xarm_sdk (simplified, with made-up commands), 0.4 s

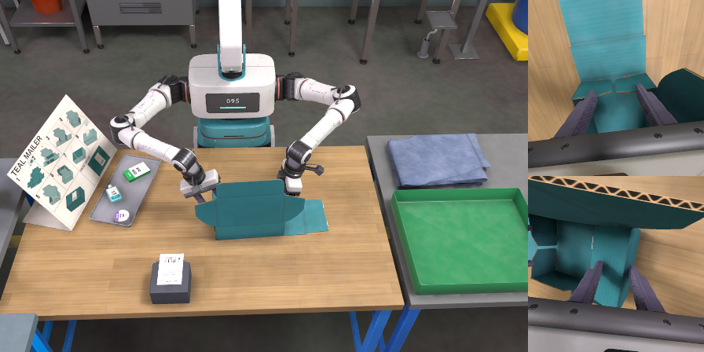R 532 -62 79, 5 37 -93, 5 -93 -37, 50. L 523 166 86, 2 -17 -99, 100 6 1, 74. Base. Camera 1663 7 1491, -67 5 -74, 5 100 2
right.set_servo_cartesian([531.9, -62.2, 79.0, -158.3, -3.7, 1.9])
right.set_gripper_position(334)
left.set_servo_cartesian([523.5, 166.4, 86.2, 179.4, 9.6, 93.2])
left.set_gripper_position(489)
base.move(0.0, 0.0, 0.0)

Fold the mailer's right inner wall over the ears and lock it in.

right.set_servo_cartesian([548.4, -57.9, 51.2, -178.4, -22.5, 2.4])
left.set_servo_cartesian([517.4, 169.4, 65.3, 180.2, 8.3, 92.7])
left.set_gripper_position(500)
